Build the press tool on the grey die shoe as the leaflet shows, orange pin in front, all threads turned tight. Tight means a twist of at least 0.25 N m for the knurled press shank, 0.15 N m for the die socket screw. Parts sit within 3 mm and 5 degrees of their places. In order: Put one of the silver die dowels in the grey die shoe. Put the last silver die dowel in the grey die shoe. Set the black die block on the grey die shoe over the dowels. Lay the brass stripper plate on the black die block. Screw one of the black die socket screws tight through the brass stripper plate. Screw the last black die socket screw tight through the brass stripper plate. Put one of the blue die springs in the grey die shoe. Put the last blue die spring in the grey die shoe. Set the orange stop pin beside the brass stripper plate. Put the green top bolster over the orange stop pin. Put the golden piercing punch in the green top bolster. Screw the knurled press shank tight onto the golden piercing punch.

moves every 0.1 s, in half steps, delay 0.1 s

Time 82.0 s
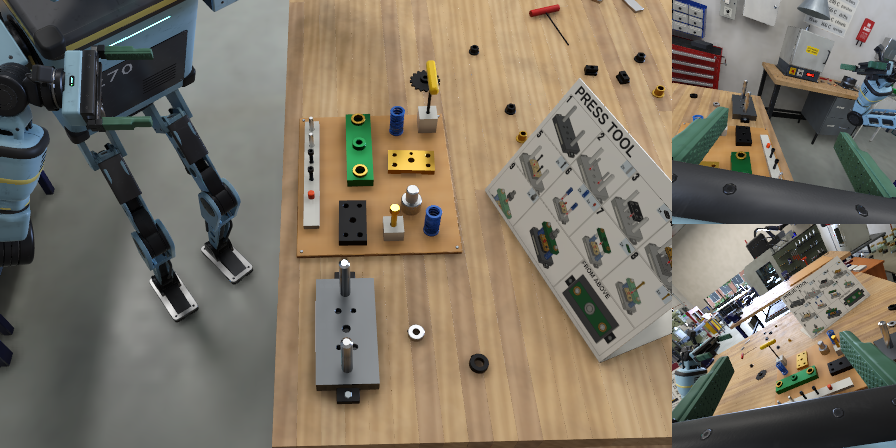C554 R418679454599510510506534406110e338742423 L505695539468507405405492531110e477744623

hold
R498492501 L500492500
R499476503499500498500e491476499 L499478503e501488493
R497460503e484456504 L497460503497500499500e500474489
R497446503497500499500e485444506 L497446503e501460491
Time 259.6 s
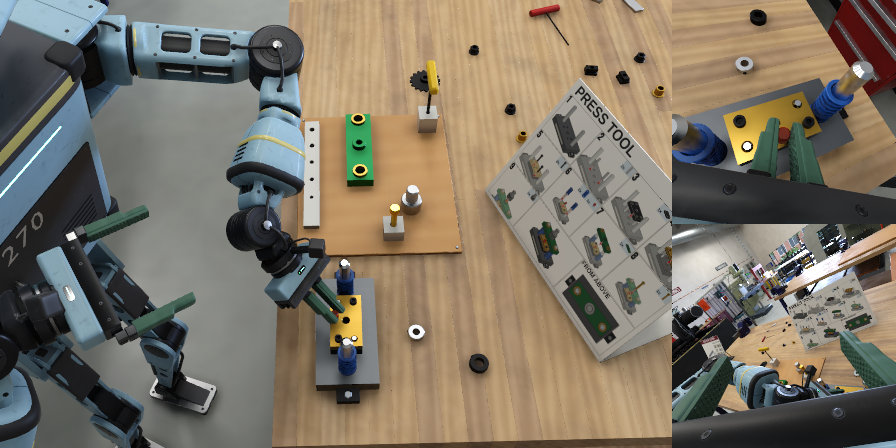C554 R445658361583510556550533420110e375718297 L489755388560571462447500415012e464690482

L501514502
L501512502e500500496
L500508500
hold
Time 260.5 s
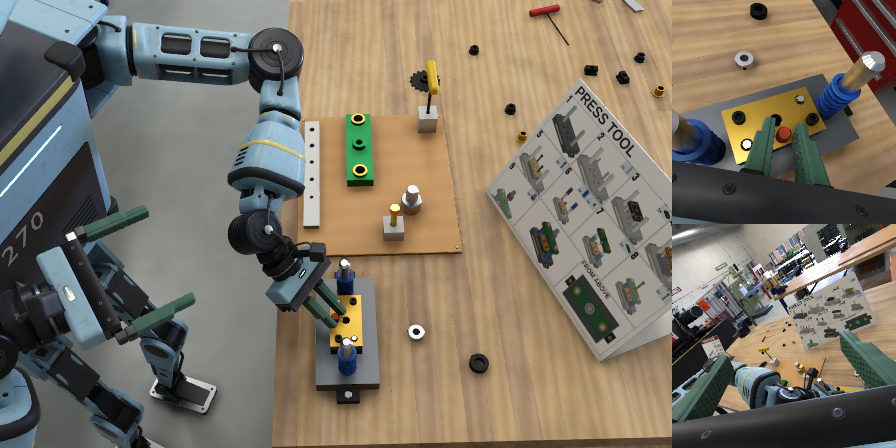C554 R445658361583510556550533420110e375718297 L489758388559571463447500415024e464691481

hold
L500492500
L500484500500498500500
L499474503501492502500
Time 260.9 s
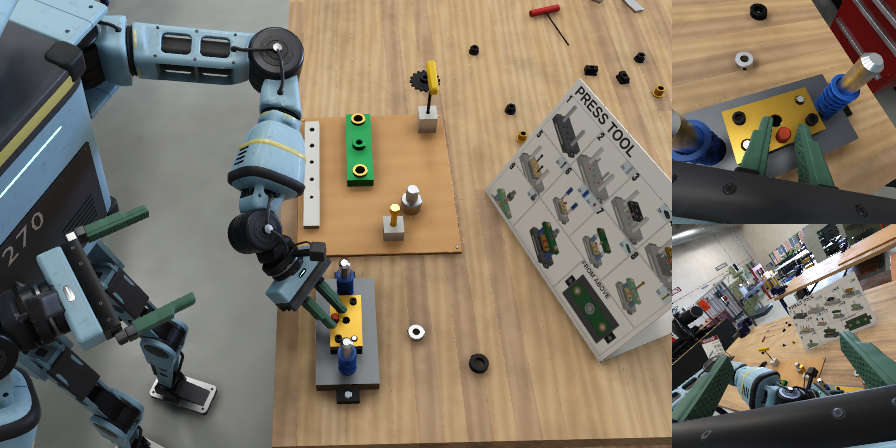C554 R445658361583510556550533420110e375718297 L489757388559571463447500415024e464691481

L500462504502486504500
L501448513503478507500
L502440521505470511500
L503440533505466511500
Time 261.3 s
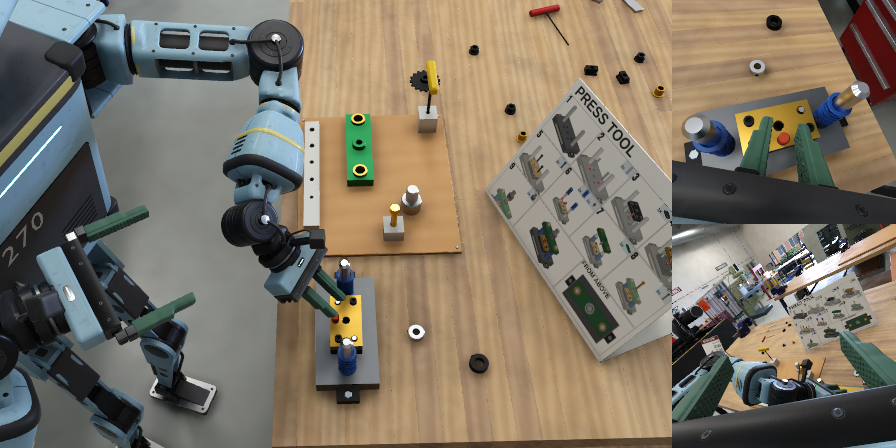C554 R445658361583510556550533420110e375718297 L489747391561574472459499409024e465686480

L505446545505466511500
L507452555503466514500
L506460562503466514540
L507468566503466512540
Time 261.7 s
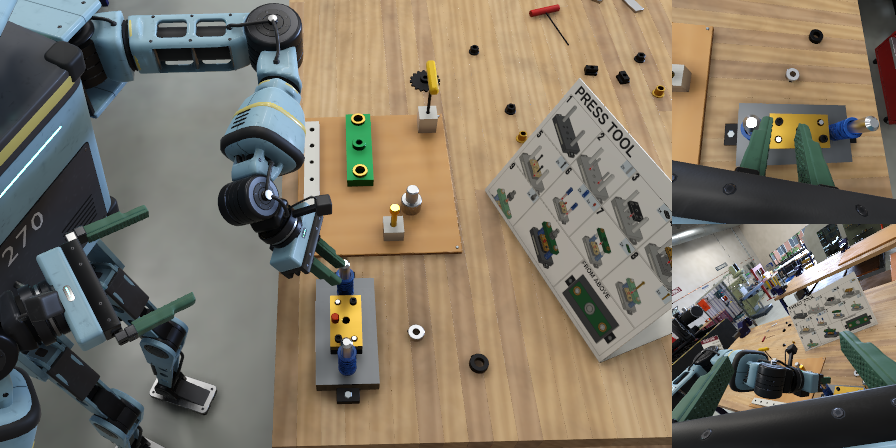C554 R445658361583510556550533420110e375718297 L490736401558581490484499401025e465680482

L508474568501468513540
L507480571501468513534e494482539
L508484572500466511500
L508490572498466512500
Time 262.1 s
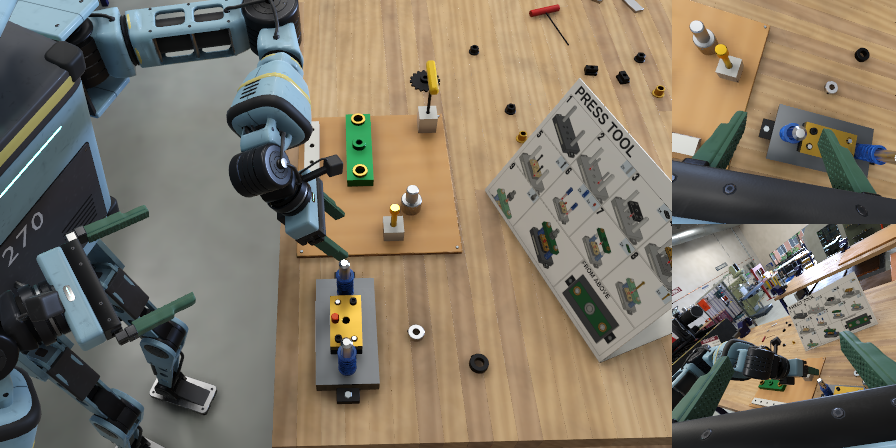C554 R445658361583510556550533420110e375718297 L492730416551586504509500400080e464676490

L508492572496466512500
L509496574496466512500
L509500574496468512500
L509504574496468512500
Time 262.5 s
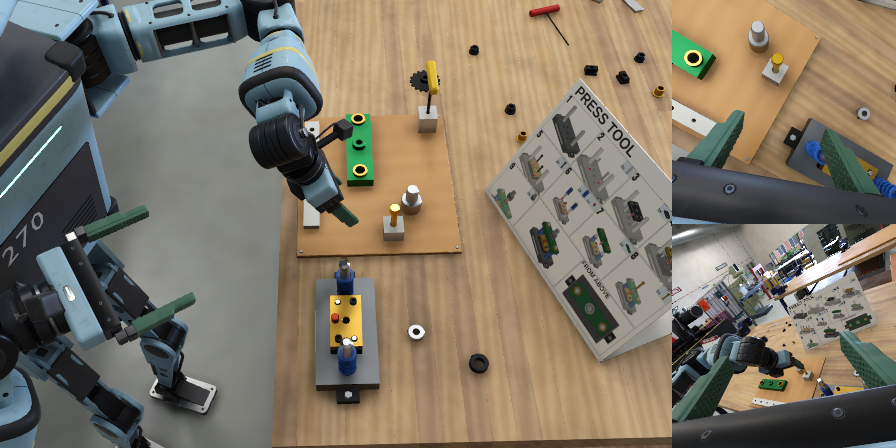C554 R444658361583510556550533420110e375718297 L494729433541590514534499406080e462675500

L508504572496466510500
L508506572494466511500
L508510572494468511500e478498546
L509512574493468509500
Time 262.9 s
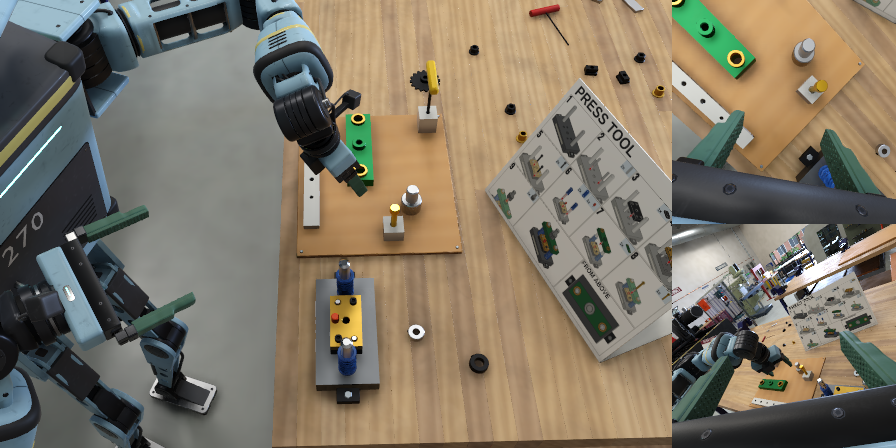C554 R444658361583510556550533420110e375718297 L495730448529594519557499418080e457677511

L508514572493466509500
L507518571491466510500
L509518570490468508500
L509522570490468508500
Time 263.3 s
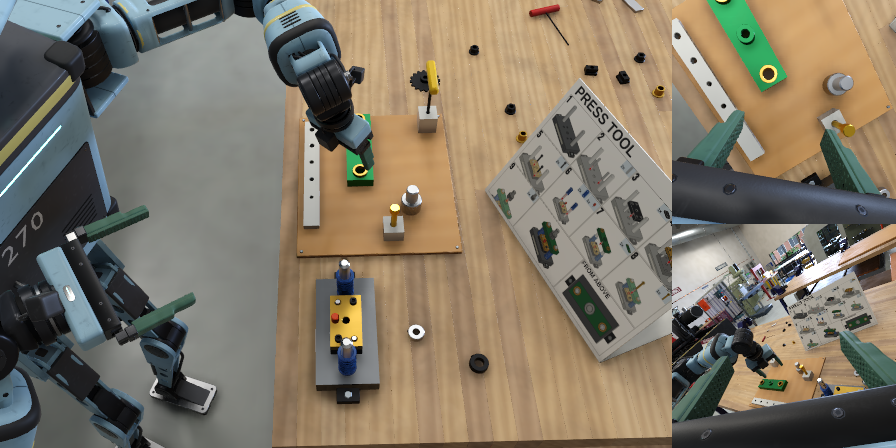C554 R445658361583510556550533420110e375718297 L497733464517597519576500435080e452677521

L507524571490466508500
L508526568490466506500
L507530566489468505500
L507534564489468505500
